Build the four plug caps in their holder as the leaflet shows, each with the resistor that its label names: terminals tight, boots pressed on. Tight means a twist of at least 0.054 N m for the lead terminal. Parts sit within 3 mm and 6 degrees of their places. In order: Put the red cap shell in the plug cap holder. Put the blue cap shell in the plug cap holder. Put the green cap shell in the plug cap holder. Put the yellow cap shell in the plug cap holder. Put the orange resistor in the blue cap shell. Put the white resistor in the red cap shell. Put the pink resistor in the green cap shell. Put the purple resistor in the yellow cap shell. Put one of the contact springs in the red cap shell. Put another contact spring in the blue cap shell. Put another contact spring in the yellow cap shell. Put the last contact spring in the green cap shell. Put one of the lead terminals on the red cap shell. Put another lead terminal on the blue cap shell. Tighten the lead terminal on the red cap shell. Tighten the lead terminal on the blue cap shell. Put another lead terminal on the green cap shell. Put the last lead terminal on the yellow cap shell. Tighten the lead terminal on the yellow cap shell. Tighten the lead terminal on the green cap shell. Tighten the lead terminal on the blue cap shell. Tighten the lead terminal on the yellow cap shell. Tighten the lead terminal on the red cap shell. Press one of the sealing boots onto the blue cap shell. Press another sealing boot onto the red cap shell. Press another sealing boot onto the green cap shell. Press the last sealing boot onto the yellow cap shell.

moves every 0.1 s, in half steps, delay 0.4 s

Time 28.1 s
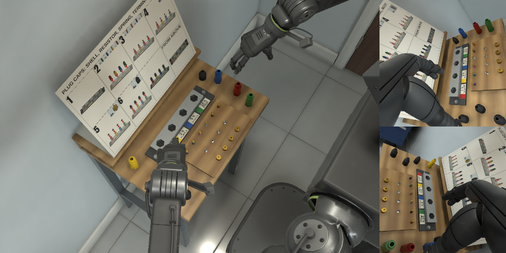C567 R538737395500600500407500464080t513489603i520589604m505589605r492534556l482533550e628695432 L491737324500600500502500400080t513511603i520411604m505410605r491466556l482467550e491696227

R481590633501468501500t500512500i500489500m500488500 L565500618500486500500t500488500i500511500m500512500e460544648
R481598630501468501500t500511500i500494500m500488500 L568498621501486501500t500493500i500506500m500512500e465518657
R484602621501468501500t500504500i500495500m500495500 L571502624501486501500t500495500i500505500m500505500e470488661
R487602596501474501500t500503500i500497500m500495500 L572514625501486501500t500496500i500503500m500505500e479464665
R491600568501482501500t500503500 L572532628501486501500e495466667
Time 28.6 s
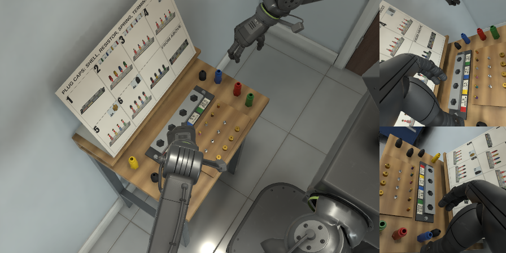C567 R535747413501600500414500450054t513505605i520570606m505573605r492534556l482533550e626699432 L499737340501600500508500400052t513493605i520430606m505427605r491466556l482467550e482705248

R495584538t500504500m500498500 L570556627501486501500t500497500i500502500r500500499e518496659
R498564516503496500500t500506499i500496499m500497499r500500499l500500499 L568576624501486501500t501488498i500507499m500506498r500500498l500500498e539532646
R500536503t500501500i500499500m501500500r500500499l499500500 L566588620503486500500t500499500i500500499m500499500r501500500l500500499e556552635
R501518496i500501500m500501500r500501500l499500500 L565596615503486500500i500498500m500499500e569560623
Rt500499500i500502500r500500501l500500501 L565600613503486500500m500497501r500500501l500500501e579560613
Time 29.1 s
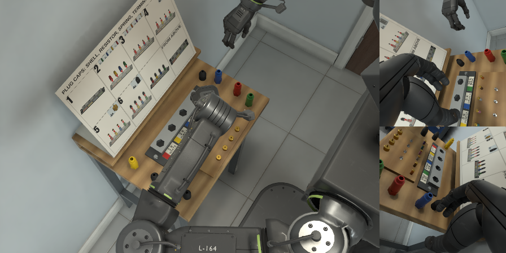C567 R532769435500600499425499434036t513514605i520563606m505563605r492534556l482533550e615709430 L513740368500600499518499402035t513485605i520437606m505437605r491466556l482467550e479702283

Rl501500500 L561602605503488500500
L548602587503490500500
L535596561e574562548
Rr500500499 L521576533501496501500e555554522
L508556511e535544505
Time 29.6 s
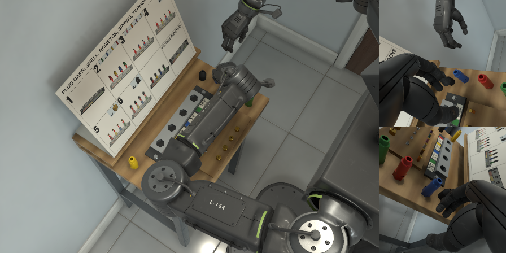C567 R532776436500600500425500434034t513516604i520563605m505563605r492534556l482533550e614711430 L527759394500600499528499404033t513483604i520437605m505438605r492466556l482467550e493713310

R500498497 L501532499e518528496
hold
L500504497
hold
hold
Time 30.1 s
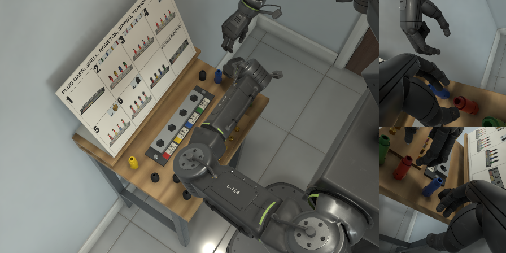C567 R531776436500600500425500434034t513516604i520563605m505563605r492534555l482533550e614711430 L533776404500600499532499405034t513484605i520437605m505437605r492466556l482467550e504723316

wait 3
R500496494 L499498496
hold
hold
R500498497
hold
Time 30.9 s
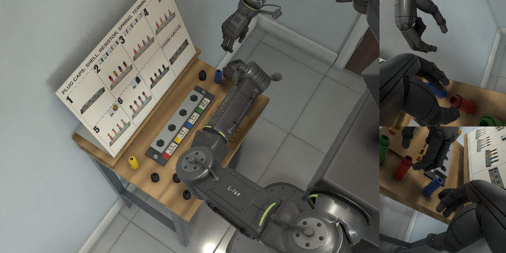C567 R531776436500600500425500434034t513516604i520563605m505563605r492534555l482533550e614711430 L532777404500600500532500405034t513484605i520437605m505437605r492466556l482467550e504724315

hold
L501514499
L501530499
L503540497503500500500
L503542497
L501538496e520530492
L501534496e521530493
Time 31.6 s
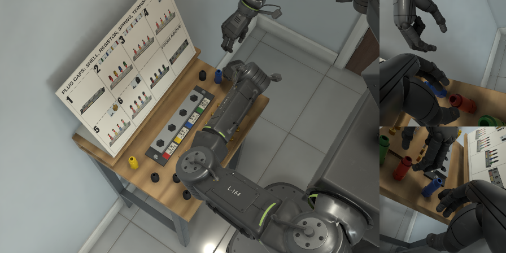C567 R531776436500600500425500434034t513516604i520563605m505563605r492534555l482533550e614711430 L532779404500600499532499405034t513484605i520437605m505437605r492466556l482467550e505724315

L500526497e520526495
L501520499e514516497
L500512497
hold
hold
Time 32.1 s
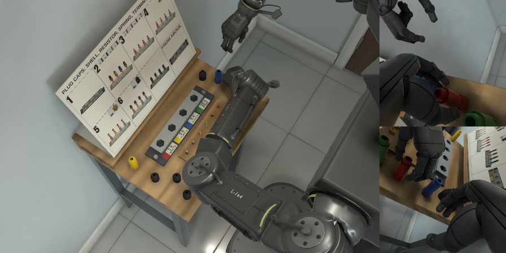C567 R531776436500600500425500434034t513516604i520563605m505563605r492534555l482533550e614711430 L533787404500600500532500405034t513484605i520437605m505437605r492466556l482467550e508730314

hold
Lt500496500i500503500m500503500
Lt500494500i500505500m500505500
Lt500494500i500505500m500505500
Lt500495500i500505500m500505500
Lt500496500i500505500m500505500
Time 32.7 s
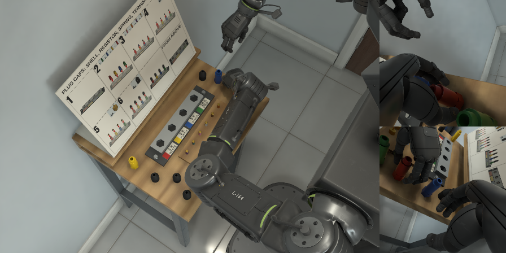C567 R531776436500600500425500434034t513516604i520563605m505563605r492534555l482533550e614711430 L533789404500600501532501405033t513483605i520438605m505438605r492466556l482467550e509731313

Lt500496500i500505500m500505500
Lt500496500i500505500m500505500
Lt500500499i500501500m500505500
Lt500496499i500502499m500502499
Lt501490497i499504498m500502498r500500498l500500498
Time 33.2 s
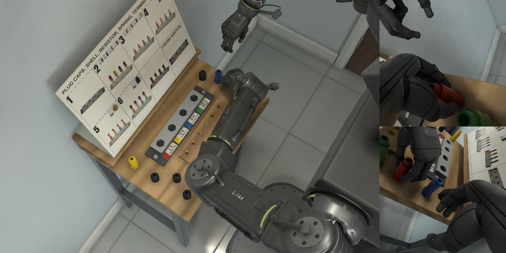C567 R531776436500600500425500434034t513516604i520563605m505563605r492534555l482533550e614711430 L533789404500600501532501405018t513476605i520445606m505446605r492466556l482467550e509731313

R500496497 L501496499l501500498
R500488497 L501484499m500503499r500500497
R500478494 L501466499t500492498l501500498
R495476486 L500442497r500500498
R486478472 L499426496m500504498r500500498l500500498
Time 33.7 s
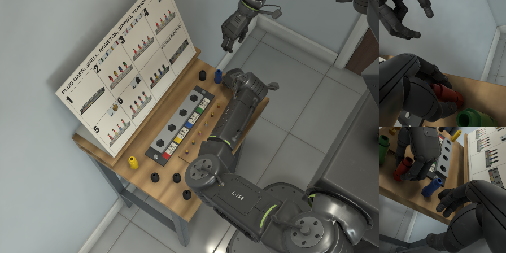C567 R531776436500600500425500434034t513516604i520563605m505563605r492534555l482533550e614711430 L533789404500600501532501405015t513475604i520447605m505447605r492466554l482467549e509731313

R465486444 L490432490
R449492419 L479452481500502500500t501493498r500500498l500500498
R440496404 L452476463500506500500e454480464
R442498406 L427490442500508500500
R456504429 L405496425500512500500
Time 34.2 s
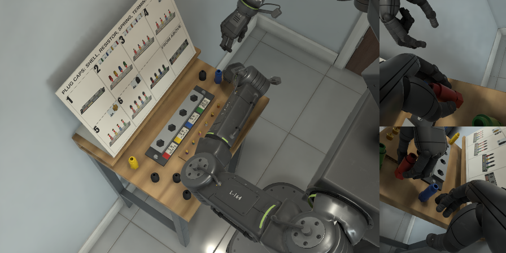C567 R529772432500600500425500434034t513516604i520563605m505563605r492534555l482533550e614710430 L532778404500600501532501405015t512475604i520446605m505447605r492466551l482467546e506728313

R474512453 L391498414499514499500r500499499l500499499
R489522477 L384498409499514499500
R497526489 L382500408500514500500e439464395
R501522496 L381498409500514500500
R500512497501498501500 L381498409500514500500r500499499l500499500
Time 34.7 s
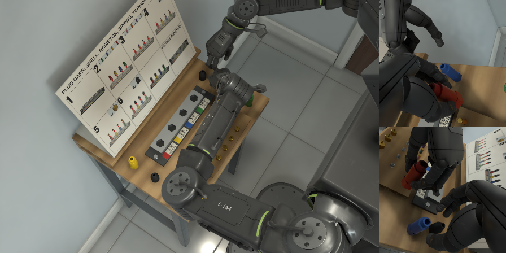C567 R518773416501600500425500434034t513516604i520563605m505563605r492534555l482533550e606713429 L517775393500600501526501403015t513475604i520447605m505447605r492466550l482467545e494724300

L382500408500514500500
L384500409500514500500
L392500418500512500500
L406502429500510500500e485462445
L434514450500508500500
